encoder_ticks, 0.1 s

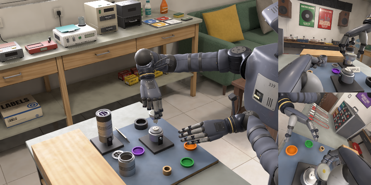R joints 77 43 -54 94 100 -85 -28, 532 -147 164, 0 0 -100, 21 98 0, 42, tips 16 18 124, 23 74 125, 6 75 125, -10 42 56, -22 41 51. L joints 72 28 -99 140 -12 -93 136, 438 -36 108, 50 -65 -57, -86 -31 -41, 96, tips 15 12 123, 21 -106 124, 4 -106 125, -13 -107 122, -28 -104 102. Torso joints 626. Camera 987 809 814, -33 -82 -47, -92 40 -5
2925,2537,1428,3117,3190,1084,1725,42,16,18,124,23,74,125,6,75,125,-10,42,56,-22,41,51,2864,2366,921,3636,1915,990,3598,96,15,12,123,21,-106,124,4,-106,125,-13,-107,122,-28,-104,102,626

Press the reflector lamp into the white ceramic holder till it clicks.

2926,2536,1428,3116,3190,1082,1725,27,18,44,117,22,61,122,6,62,121,-11,42,56,-21,41,52,2864,2365,921,3636,1915,989,3598,96,15,12,123,21,-106,124,4,-106,125,-13,-107,122,-28,-104,102,626
